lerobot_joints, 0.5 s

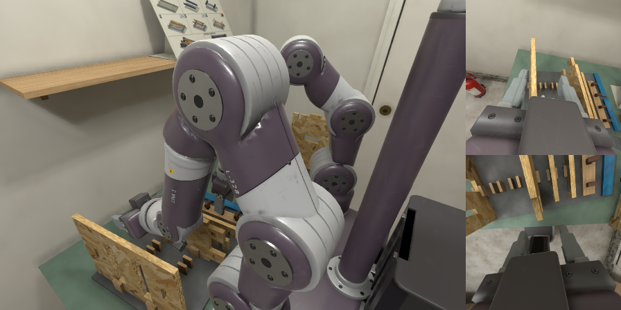R joints -25 -1 36 119 -10 19 26, 334 -76 1137, 14 0 -99, 14 -99 2, 55. L joints 0 -17 34 145 0 -44 1, 407 188 1259, 88 0 -48, 0 -100 1, 55. Torso joints 896. Base. Camera -45 370 1678, 52 -68 -52, -79 -61 0
{"right_j1.pos": -24.9, "right_j2.pos": -0.7, "right_j3.pos": 36.2, "right_j4.pos": 118.9, "right_j5.pos": -10.2, "right_j6.pos": 18.5, "right_j7.pos": 26.2, "right_grip.pos": 59, "left_j1.pos": 0.0, "left_j2.pos": -16.6, "left_j3.pos": 33.7, "left_j4.pos": 145.1, "left_j5.pos": -0.2, "left_j6.pos": -43.7, "left_j7.pos": 0.7, "left_grip.pos": 59, "t1.pos": 896.2, "forward.pos": 0.0, "left.pos": 0.0, "turn_left.pos": 0.0}

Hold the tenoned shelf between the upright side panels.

{"right_j1.pos": -27.6, "right_j2.pos": 1.5, "right_j3.pos": 37.6, "right_j4.pos": 117.4, "right_j5.pos": -10.1, "right_j6.pos": 16.6, "right_j7.pos": 28.0, "right_grip.pos": 59, "left_j1.pos": 0.2, "left_j2.pos": -16.5, "left_j3.pos": 33.7, "left_j4.pos": 145.0, "left_j5.pos": -0.5, "left_j6.pos": -43.8, "left_j7.pos": 0.9, "left_grip.pos": 59, "t1.pos": 896.2, "forward.pos": 0.0, "left.pos": 0.1, "turn_left.pos": 0.0}
